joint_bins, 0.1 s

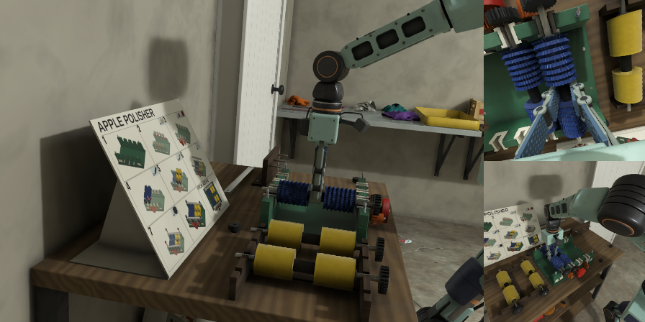R joints 123 -52 122 96 50 60 -13, 530 158 95, 1 0 -100, 8 100 0, 21. Torso joints 366. Base. Camera 571 1194 400, 12 -96 -23, -99 -14 7

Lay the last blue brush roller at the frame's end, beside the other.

129 127 129 129 130 126 127 22 128 128 128 128
